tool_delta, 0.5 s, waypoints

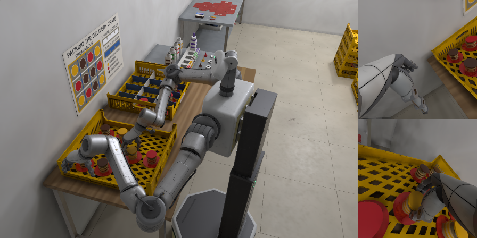R -239 1208 1188, 0 100 0, -89 0 -46, 51, tips 13 16 134, 25 83 135, 7 83 135, -11 44 68. L -405 1001 861, 0 100 0, 95 0 -30, 104, tips 9 10 133, 25 -112 135, 6 -113 135, -11 -113 131. Base. Camera 2032, 2 63 78, 100 -2 0

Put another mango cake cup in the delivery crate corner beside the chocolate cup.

R498498467500500500485t500512499i500492499m500494499r500501495 L500500500500500500500 B500500500
